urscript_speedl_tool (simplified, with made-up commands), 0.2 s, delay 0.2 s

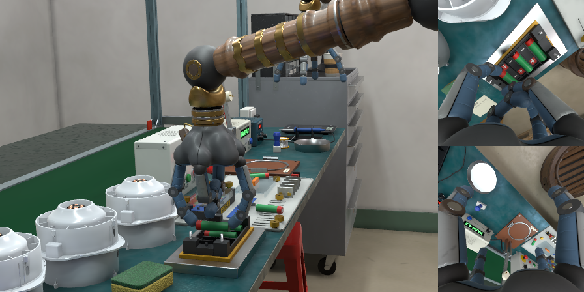R 295 151 1983, 0 100 0, -32 0 -95, 195, tips 0 -110 179, 109 0 179, 0 109 179, -109 0 179. L -21 343 1090, 2 100 1, 30 -2 95, 0, tips 0 -15 157, 40 -1 180, 0 24 112, -39 0 180. Base. Camera 426, -1 18 98, 100 3 0

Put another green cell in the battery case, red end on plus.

right: speedl(in_tool([0.000, 0.000, 0.000, 0.00, 0.00, 0.00]), a=5)
right: rq_move(0)
right: set_thumb([0.000, 0.000, 0.000])
right: set_index([0.000, 0.000, 0.000])
right: set_middle([0.000, 0.000, 0.000])
right: set_ring([0.000, 0.000, 0.000])
left: speedl(in_tool([0.000, 0.000, 0.004, 0.00, 0.00, 0.00]), a=5)
left: rq_move(255)
left: set_thumb([0.000, 0.000, 0.000])
left: set_index([0.000, 0.000, 0.000])
left: set_middle([0.000, 0.000, 0.000])
left: set_ring([0.000, 0.000, 0.000])
set_base([0.000, 0.000, 0.00])
